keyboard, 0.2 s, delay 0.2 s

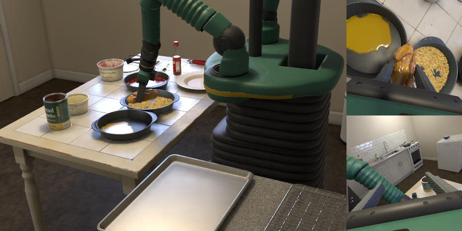R -74 366 1863, -87 25 -43, -42 8 90, 110. L -180 765 1845, -26 95 20, 15 -16 97, 50. Camera 876, -2 42 91, 100 5 0

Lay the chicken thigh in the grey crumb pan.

R> d9 w48 e7 L> d6 w29 k2 e7 j2 x4
